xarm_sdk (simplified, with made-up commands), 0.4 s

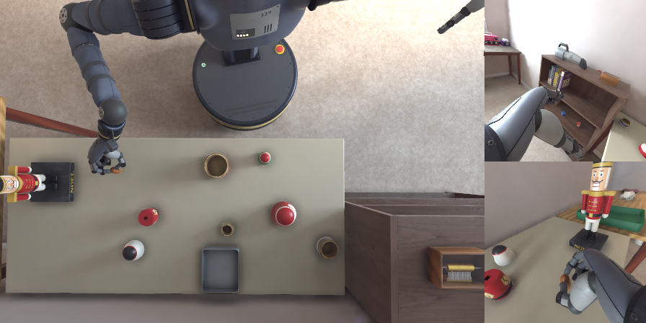R 398 -502 71, 62 9 -78, 14 -99 0, 7, tips 18 30 107, 18 61 109, 6 43 69, -10 41 62, -21 40 55. L 287 469 335, 62 -49 -61, -68 -73 -11, 96, tips 15 12 123, 21 -106 124, 4 -106 125, -13 -107 122, -28 -104 102. Base. Camera 483 -102 1088, -3 0 -100, 20 98 -1
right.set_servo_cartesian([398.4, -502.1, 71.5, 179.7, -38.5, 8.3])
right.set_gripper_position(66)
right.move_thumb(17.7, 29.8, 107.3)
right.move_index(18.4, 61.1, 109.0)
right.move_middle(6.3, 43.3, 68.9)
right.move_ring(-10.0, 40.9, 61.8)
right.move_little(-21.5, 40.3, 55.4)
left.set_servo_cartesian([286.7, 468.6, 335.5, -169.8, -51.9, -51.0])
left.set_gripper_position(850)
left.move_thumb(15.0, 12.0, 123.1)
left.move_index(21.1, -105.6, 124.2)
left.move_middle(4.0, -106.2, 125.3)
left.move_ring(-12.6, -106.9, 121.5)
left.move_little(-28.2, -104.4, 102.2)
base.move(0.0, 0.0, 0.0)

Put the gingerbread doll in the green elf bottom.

right.set_servo_cartesian([438.1, -456.1, 75.6, 180.1, -38.6, 11.2])
right.set_gripper_position(0)
right.move_thumb(17.4, 32.0, 105.9)
right.move_index(19.0, 56.9, 107.2)
right.move_middle(6.3, 43.3, 69.3)
right.move_ring(-10.1, 40.6, 61.8)
right.move_little(-21.1, 40.3, 55.2)
left.set_servo_cartesian([287.1, 468.6, 335.2, -169.8, -51.8, -51.0])
